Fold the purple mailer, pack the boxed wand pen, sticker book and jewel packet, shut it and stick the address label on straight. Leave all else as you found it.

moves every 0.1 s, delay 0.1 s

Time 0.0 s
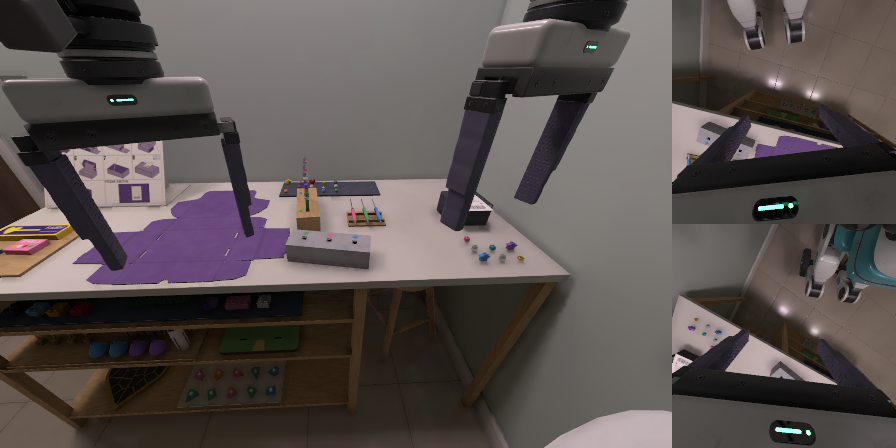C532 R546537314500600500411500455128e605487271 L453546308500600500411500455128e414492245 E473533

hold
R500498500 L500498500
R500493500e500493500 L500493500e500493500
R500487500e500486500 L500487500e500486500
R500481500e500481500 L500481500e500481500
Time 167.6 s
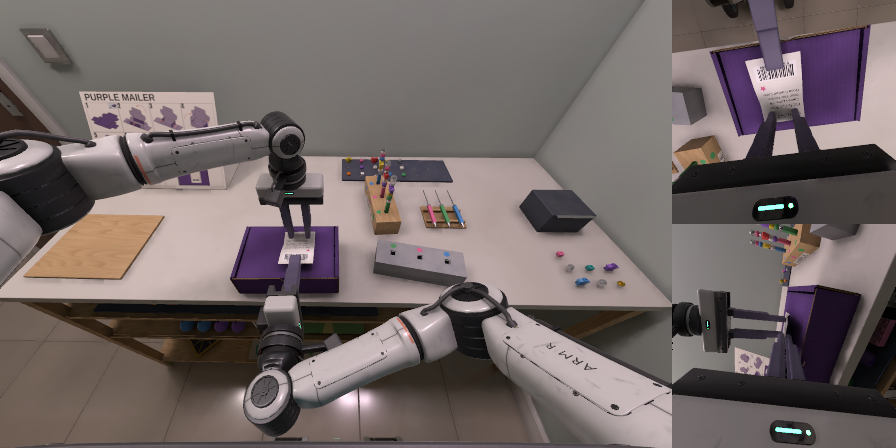C548 R476612324497522597501598478000e548587282 L475617345500600503400500499029e416541299 E500548

hold
L500504500
hold
R500499500
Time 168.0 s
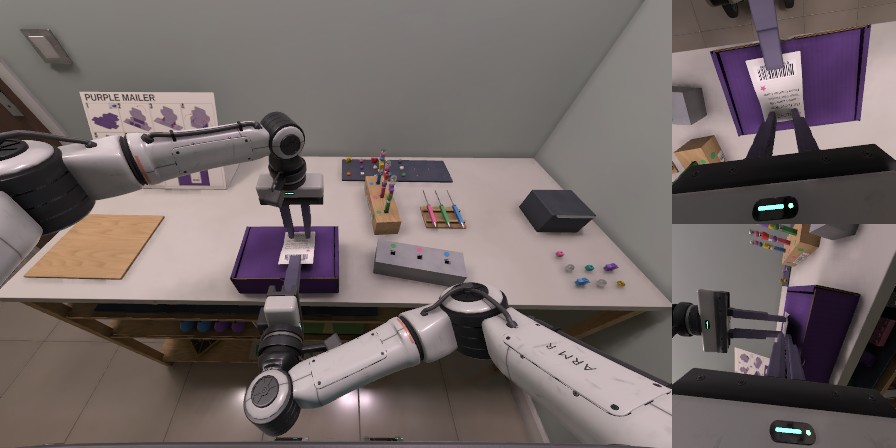C548 R476612324497522597501598478000e548587282 L475617345500600502400500499029e416541299 E500548

R500498501500500500512
R500498500
R500499500
hold
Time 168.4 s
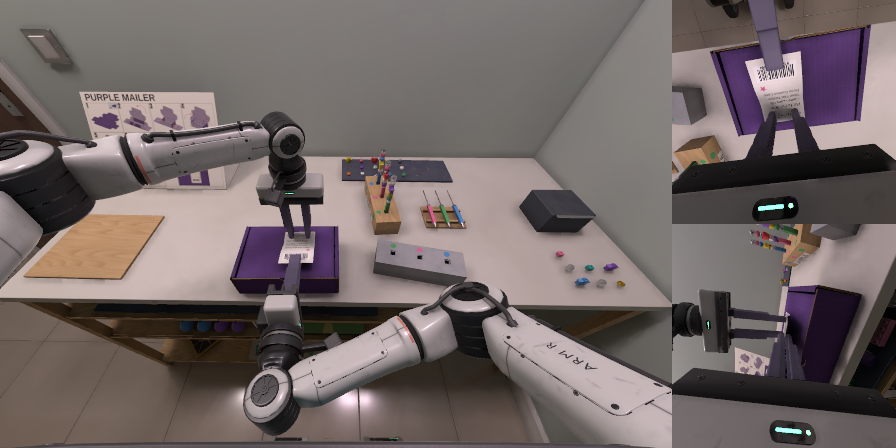C548 R476612325497522597501597478000e548587282 L475617345500600502400500499029e416541299 E500548

hold
hold
R503500500
R516500501
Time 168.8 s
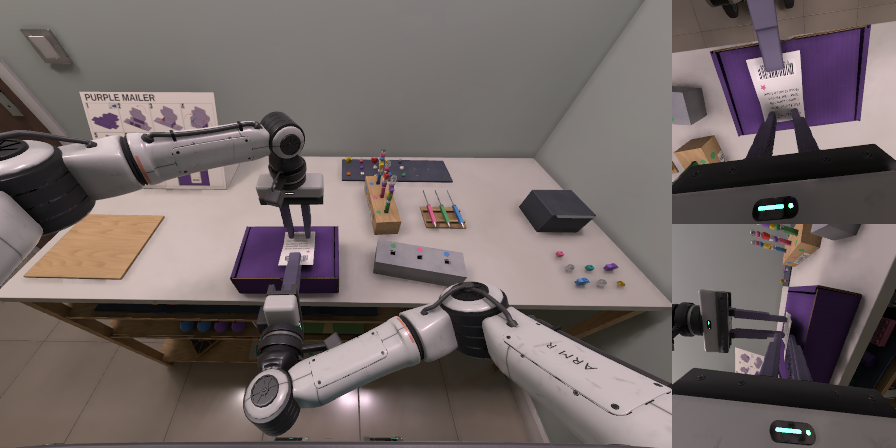C548 R476612324497522597501598478013e549586282 L475617345500600502400500499029e416541299 E500548

R531500502
R538499502
R537498502 L499503500
R537497502499501500500e533492504 L498498500
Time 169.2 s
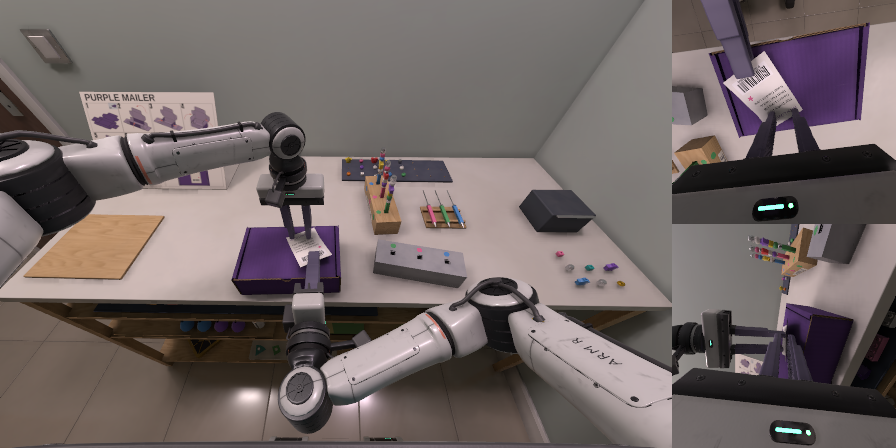C548 R490611325496522597501597478013e563585284 L475617345500600502400500499030e416541298 E500548

R537495503 L499492496
R536494505499502500500 L500491482
R534494504 L501495469
R521496502 L500502473
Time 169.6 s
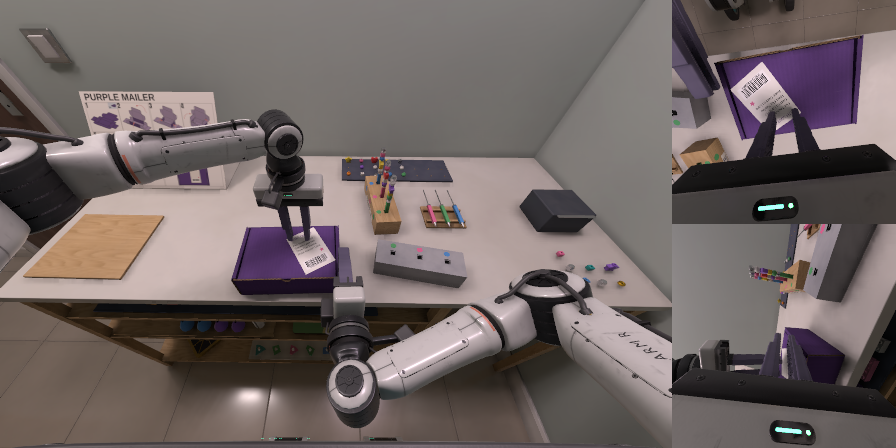C548 R505609327498524597500597476013e578581284 L475615338500600503400500499030e411540297 E500548

R507499501 L500508485
L500511494
L500509499
hold
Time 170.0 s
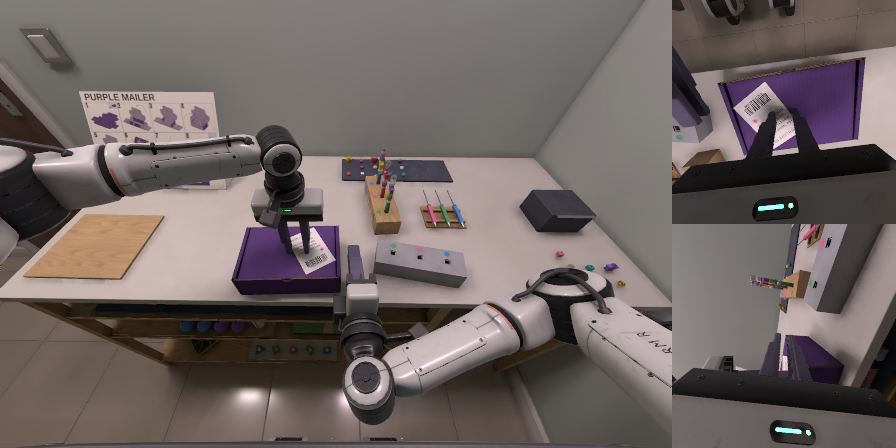C548 R507608327498524597500597476013e579580284 L475618334500600503400500499029e410541297 E500548

hold
L500498499
L500492496
L500491482e491491497
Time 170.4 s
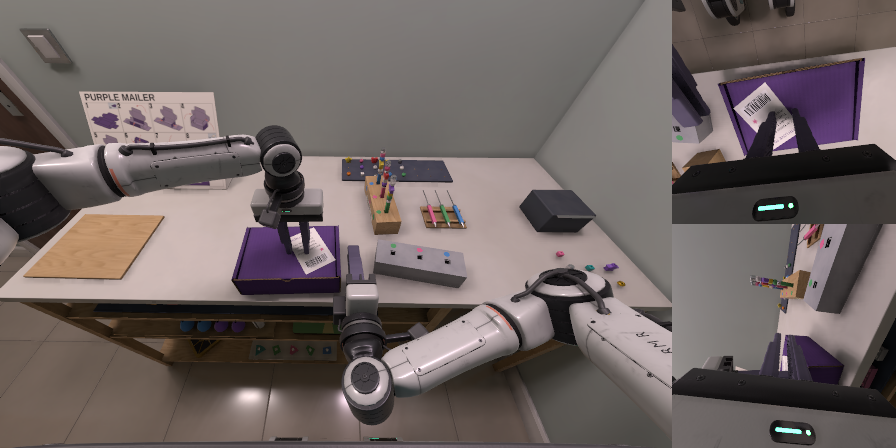C548 R507609327498524597500597476013e579580284 L475616333500600503400500499030e409541296 E500548

L500495469e487494495
L500503474
L501508486
L500510494
